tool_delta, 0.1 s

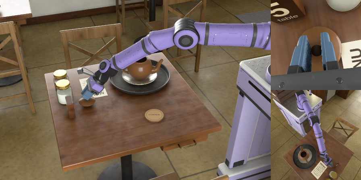R -270 987 1317, -66 74 -17, -25 0 97, 19. Camera 1798, -1 59 81, 100 2 0

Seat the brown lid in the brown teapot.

R515500482500500500481
